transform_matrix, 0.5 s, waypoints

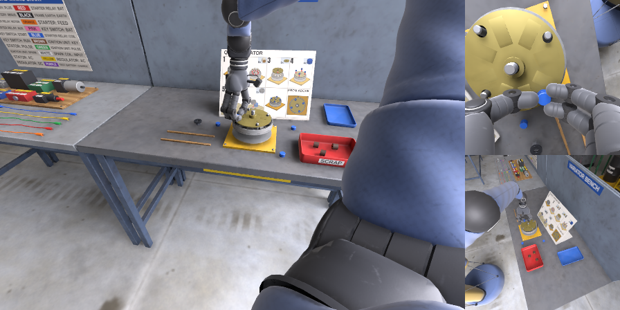R 618 -556 96, -5 7 -100, -23 97 8, 8, tips 0 -17 157, 15 14 160, -15 13 160. Base. Head -43 39. Camera 115 -65 483, 57 -53 -63, -68 -73 0
matrix: -0.971 -0.232 -0.053 0.618 -0.235 0.970 0.067 -0.556 0.036 0.078 -0.996 0.096; gripper: 0.008; thumb: 0.000 -0.017 0.157; index: 0.015 0.014 0.160; middle: -0.015 0.013 0.160
base: 0.000 0.000 0.000
head: -0.748 0.677

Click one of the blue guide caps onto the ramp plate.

matrix: -0.971 -0.233 -0.053 0.619 -0.236 0.969 0.068 -0.556 0.035 0.078 -0.996 0.094; gripper: 0.000; thumb: 0.000 -0.010 0.154; index: 0.015 0.006 0.156; middle: -0.015 0.007 0.157
